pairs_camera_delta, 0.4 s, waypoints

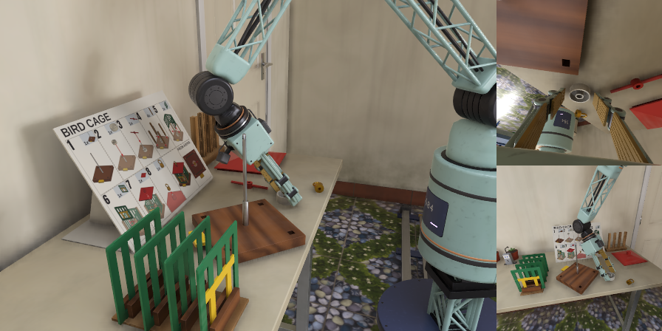R 97 65 1033, 53 67 52, -41 -33 85, 76. Base. Camera 475, -1 -93 -37

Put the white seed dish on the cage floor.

position x=+0 y=+0 z=+0 rotation rx=-0.1 ry=+0.1 rz=+0.8 grip=-50 | base forward=+0 left=+0 turn_left=+0.0
